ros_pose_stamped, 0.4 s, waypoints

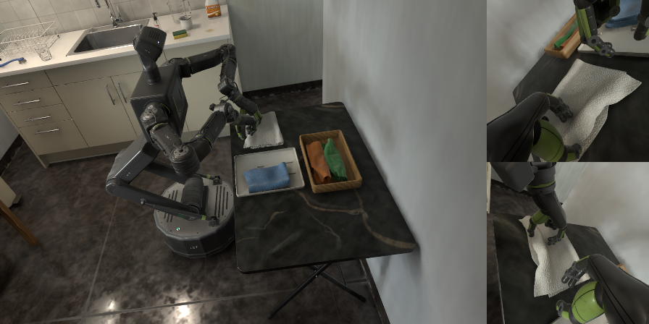R 400 -143 88, 0 0 -100, 71 70 0, 29, tips 15 25 124, 24 68 125, 6 69 125, -10 40 66, -21 39 59. L 415 24 32, 0 1 -100, -94 34 0, 44, tips 15 -17 125, 24 -76 125, 6 -76 125, -10 -40 66, -21 -39 60. Base. Camera 527 -1379 1029, -10 74 -66, 99 0 -15
right_pose: {position: {x: 0.4002, y: -0.1426, z: 0.0876}, orientation: {x: 0.387, y: 0.922, z: 0.001, w: 0.002}}
right_gripper: {position: 0.0289}
right_thumb: {thumb_x: 0.0147, thumb_y: 0.0248, thumb_z: 0.1239}
right_index: {index_x: 0.0236, index_y: 0.0685, index_z: 0.1253}
right_middle: {middle_x: 0.0061, middle_y: 0.0689, middle_z: 0.1248}
right_ring: {ring_x: -0.0097, ring_y: 0.0403, ring_z: 0.0657}
right_little: {little_x: -0.0209, little_y: 0.0388, little_z: 0.0594}
left_pose: {position: {x: 0.4153, y: 0.0242, z: 0.0320}, orientation: {x: -0.575, y: 0.818, z: 0.002, w: 0.002}}
left_gripper: {position: 0.0441}
left_thumb: {thumb_x: 0.0147, thumb_y: -0.0171, thumb_z: 0.1246}
left_index: {index_x: 0.0238, index_y: -0.0764, index_z: 0.1254}
left_middle: {middle_x: 0.0062, middle_y: -0.0760, middle_z: 0.1252}
left_ring: {ring_x: -0.0098, ring_y: -0.0401, ring_z: 0.0662}
left_little: {little_x: -0.0214, little_y: -0.0390, little_z: 0.0595}
base: {forward: 0.0000, left: 0.0000, turn_left: 0.000}

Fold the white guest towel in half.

right_pose: {position: {x: 0.4001, y: -0.1427, z: 0.0876}, orientation: {x: 0.387, y: 0.922, z: 0.001, w: 0.002}}
right_thumb: {thumb_x: 0.0146, thumb_y: 0.0251, thumb_z: 0.1239}
right_index: {index_x: 0.0236, index_y: 0.0687, index_z: 0.1254}
right_middle: {middle_x: 0.0061, middle_y: 0.0691, middle_z: 0.1249}
right_ring: {ring_x: -0.0097, ring_y: 0.0403, ring_z: 0.0666}
right_little: {little_x: -0.0206, little_y: 0.0388, little_z: 0.0594}
left_pose: {position: {x: 0.4156, y: 0.0242, z: 0.0244}, orientation: {x: -0.575, y: 0.818, z: 0.001, w: 0.003}}
left_gripper: {position: 0.0439}
left_thumb: {thumb_x: 0.0146, thumb_y: -0.0165, thumb_z: 0.1246}
left_index: {index_x: 0.0237, index_y: -0.0758, index_z: 0.1254}
left_ring: {ring_x: -0.0099, ring_y: -0.0402, ring_z: 0.0656}
left_little: {little_x: -0.0211, little_y: -0.0391, little_z: 0.0596}
